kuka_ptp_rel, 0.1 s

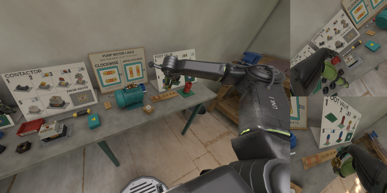R joints 101 53 -99 103 -122 94 -83, 534 -327 160, 2 -3 -100, 66 -75 3, 32, tips 15 24 124, 24 71 125, 6 70 125, -10 43 56, -22 41 51. L joints 3 100 18 121 89 -72 35, 407 371 260, 0 0 -100, -100 0 0, 96, tips 15 12 123, 21 -106 124, 4 -106 125, -13 -107 122, -28 -104 102. Torso joints 364. Base. Head -18 43. Camera 101 -25 538, 70 -23 -68, -31 -95 0

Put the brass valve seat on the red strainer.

R: PTP_REL {A1 0.37, A2 1.07, A3 0.15, A4 -2.75, A5 -0.23, A6 -0.75, A7 -2.50}
R: GRIP(16.7)
